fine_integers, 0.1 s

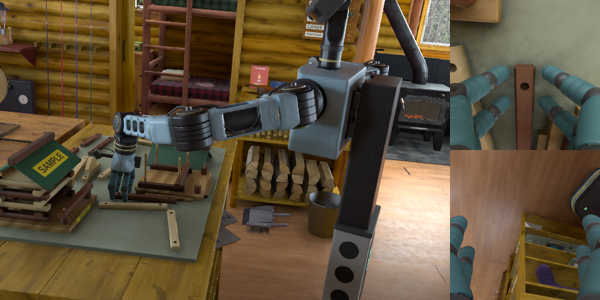R 232 -648 134, 0 0 -100, -59 81 0, 112, tips 19 -66 131, 19 66 131, -19 66 131, -19 -66 131. L 548 315 29, 8 4 -100, 39 -92 0, 32, tips 19 24 131, 19 -24 131, -19 -24 131, -19 24 131. Base. Camera -209 1324 629, 37 -87 -34, -91 -42 8
23178,-64780,13446,9686,-29881,-33,11170,1857,-6588,13115,1857,6572,13120,-1857,6571,13121,-1857,-6571,13121,54819,31482,2916,-30574,-6211,-1328,3177,1870,2428,13109,1857,-2369,13100,-1857,-2393,13100,-1857,2377,13101,0,0,0

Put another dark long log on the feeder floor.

23172,-64777,13446,9685,-29883,-31,11170,1857,-6583,13117,1857,6567,13123,-1857,6567,13123,-1857,-6567,13123,54764,31469,2617,-30571,-6220,-1370,3173,1869,2423,13112,1857,-2402,13107,-1857,-2338,13109,-1857,2413,13108,0,0,0
